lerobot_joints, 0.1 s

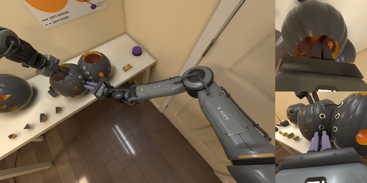R joints 82 10 -122 84 28 -20 -92, 592 186 104, 57 82 -12, 82 -57 0, 12. L joints 104 33 -109 57 -72 27 0, 663 288 147, 14 -27 -95, 87 -42 25, 10. Torso joints 436. Base. Camera 222 -15 630, 45 -11 -89, -24 -97 0
{"right_j1.pos": 82.3, "right_j2.pos": 10.3, "right_j3.pos": -121.8, "right_j4.pos": 84.0, "right_j5.pos": 27.8, "right_j6.pos": -19.7, "right_j7.pos": -92.1, "right_grip.pos": 13, "left_j1.pos": 104.3, "left_j2.pos": 33.2, "left_j3.pos": -109.2, "left_j4.pos": 56.7, "left_j5.pos": -72.3, "left_j6.pos": 27.4, "left_j7.pos": 0.3, "left_grip.pos": 11, "t1.pos": 436.0, "forward.pos": 0.0, "left.pos": 0.0, "turn_left.pos": 0.0}

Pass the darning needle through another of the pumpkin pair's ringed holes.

{"right_j1.pos": 82.4, "right_j2.pos": 10.3, "right_j3.pos": -121.7, "right_j4.pos": 83.9, "right_j5.pos": 27.6, "right_j6.pos": -19.6, "right_j7.pos": -92.0, "right_grip.pos": 0, "left_j1.pos": 104.3, "left_j2.pos": 33.2, "left_j3.pos": -109.2, "left_j4.pos": 56.7, "left_j5.pos": -72.3, "left_j6.pos": 27.4, "left_j7.pos": 0.2, "left_grip.pos": 11, "t1.pos": 436.0, "forward.pos": 0.0, "left.pos": -0.1, "turn_left.pos": 0.0}
